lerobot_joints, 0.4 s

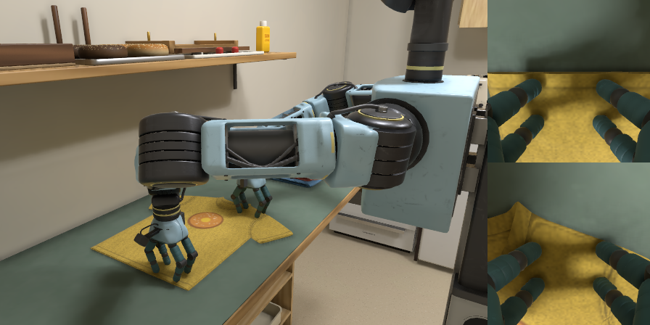R joints 85 31 -107 86 -92 70 55, 503 -133 816, 0 0 -100, -100 -1 0, 45, tips 19 -31 131, 19 31 131, -19 31 131, -19 -31 131. L joints 95 43 -121 92 -86 63 47, 496 229 817, 0 0 -100, 100 1 0, 46, tips 19 31 131, 19 -31 131, -19 -31 131, -19 31 131. Torso joints 682. Base. Camera -42 747 1315, 52 -80 -32, -84 -54 -1
{"right_j1.pos": 85.5, "right_j2.pos": 31.1, "right_j3.pos": -107.2, "right_j4.pos": 85.9, "right_j5.pos": -92.5, "right_j6.pos": 70.1, "right_j7.pos": 55.0, "right_grip.pos": 41, "right_thumb_x.pos": 18.6, "right_thumb_y.pos": -30.9, "right_thumb_z.pos": 131.0, "right_index_x.pos": 18.6, "right_index_y.pos": 30.8, "right_index_z.pos": 131.2, "right_middle_x.pos": -18.6, "right_middle_y.pos": 30.9, "right_middle_z.pos": 131.2, "right_ring_x.pos": -18.6, "right_ring_y.pos": -31.2, "right_ring_z.pos": 131.2, "left_j1.pos": 95.3, "left_j2.pos": 43.4, "left_j3.pos": -120.7, "left_j4.pos": 91.7, "left_j5.pos": -86.5, "left_j6.pos": 62.8, "left_j7.pos": 47.0, "left_grip.pos": 41, "left_thumb_x.pos": 18.6, "left_thumb_y.pos": 31.1, "left_thumb_z.pos": 131.2, "left_index_x.pos": 18.6, "left_index_y.pos": -31.1, "left_index_z.pos": 131.1, "left_middle_x.pos": -18.6, "left_middle_y.pos": -31.2, "left_middle_z.pos": 131.1, "left_ring_x.pos": -18.6, "left_ring_y.pos": 31.0, "left_ring_z.pos": 131.3, "t1.pos": 682.0, "forward.pos": 0.0, "left.pos": 0.0, "turn_left.pos": 0.0}

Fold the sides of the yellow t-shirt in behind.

{"right_j1.pos": 85.2, "right_j2.pos": 30.7, "right_j3.pos": -107.3, "right_j4.pos": 85.3, "right_j5.pos": -92.5, "right_j6.pos": 70.0, "right_j7.pos": 54.8, "right_grip.pos": 37, "right_thumb_x.pos": 18.6, "right_thumb_y.pos": -27.0, "right_thumb_z.pos": 130.9, "right_index_x.pos": 18.6, "right_index_y.pos": 25.8, "right_index_z.pos": 131.2, "right_middle_x.pos": -18.6, "right_middle_y.pos": 26.0, "right_middle_z.pos": 131.2, "right_ring_x.pos": -18.6, "right_ring_y.pos": -26.2, "right_ring_z.pos": 131.2, "left_j1.pos": 94.9, "left_j2.pos": 43.2, "left_j3.pos": -120.7, "left_j4.pos": 91.1, "left_j5.pos": -86.5, "left_j6.pos": 62.6, "left_j7.pos": 46.7, "left_grip.pos": 36, "left_thumb_x.pos": 18.6, "left_thumb_y.pos": 26.0, "left_thumb_z.pos": 131.2, "left_index_x.pos": 18.6, "left_index_y.pos": -26.3, "left_index_z.pos": 131.0, "left_middle_x.pos": -18.6, "left_middle_y.pos": -26.3, "left_middle_z.pos": 131.0, "left_ring_x.pos": -18.6, "left_ring_y.pos": 25.9, "left_ring_z.pos": 131.2, "t1.pos": 681.8, "forward.pos": 0.0, "left.pos": 0.0, "turn_left.pos": 0.0}
